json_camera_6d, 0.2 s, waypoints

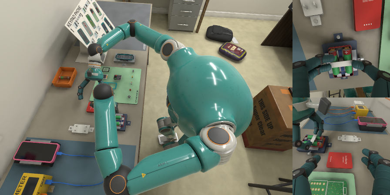R -271 -1 764, -7 99 8, -99 -6 -10, 104, tips 0 -61 145, 12 60 147, -12 60 147. L -169 109 747, -5 54 84, 25 -81 53, 40, tips 0 32 129, 12 -22 130, -12 -29 129. Base. Camera 725, 3 -55 -84
{"right": {"position": [-0.271, -0.001, 0.764], "rotation": [0.099, 0.086, -0.991, -0.992, -0.064, -0.105], "gripper": 0.104, "thumb": [0.000, -0.061, 0.145], "index": [0.012, 0.060, 0.147], "middle": [-0.012, 0.060, 0.147]}, "left": {"position": [-0.169, 0.109, 0.747], "rotation": [-0.967, -0.236, 0.095, 0.249, -0.809, 0.532], "gripper": 0.040, "thumb": [0.000, 0.032, 0.129], "index": [0.012, -0.022, 0.130], "middle": [-0.012, -0.029, 0.129]}, "base": [0.000, 0.000, 0.000]}

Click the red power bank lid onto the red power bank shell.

{"right": {"position": [-0.272, 0.000, 0.764], "rotation": [0.099, 0.086, -0.991, -0.992, -0.064, -0.105], "gripper": 0.104, "thumb": [0.000, -0.061, 0.145], "index": [0.012, 0.060, 0.147], "middle": [-0.012, 0.060, 0.147]}, "left": {"position": [-0.169, 0.109, 0.747], "rotation": [-0.967, -0.235, 0.094, 0.249, -0.809, 0.533], "gripper": 0.044, "thumb": [0.000, 0.034, 0.129], "index": [0.012, -0.025, 0.130], "middle": [-0.012, -0.032, 0.130]}, "base": [0.000, 0.000, 0.000]}
